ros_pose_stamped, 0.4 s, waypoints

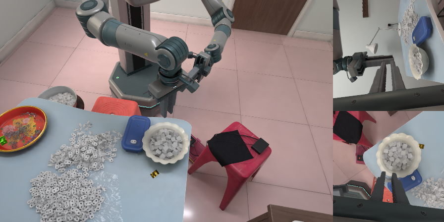R 781 -368 174, 0 0 -100, 6 -100 0, 18. L 722 -250 186, 30 -95 -2, -5 0 -100, 13. Camera 1125 -659 775, -46 39 -80, 59 80 5
right_pose: {position: {x: 0.7809, y: -0.3679, z: 0.1737}, orientation: {x: -1.000, y: -0.031, z: 0.002, w: 0.001}}
right_gripper: {position: 0.0179}
left_pose: {position: {x: 0.7218, y: -0.2503, z: 0.1862}, orientation: {x: -0.128, y: 0.702, z: -0.695, w: 0.091}}
left_gripper: {position: 0.0132}

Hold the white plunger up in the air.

right_pose: {position: {x: 0.7752, y: -0.3086, z: 0.1891}, orientation: {x: -0.993, y: -0.120, z: -0.001, w: 0.003}}
right_gripper: {position: 0.0003}
left_pose: {position: {x: 0.7273, y: -0.2966, z: 0.1799}, orientation: {x: -0.091, y: 0.702, z: -0.701, w: 0.091}}
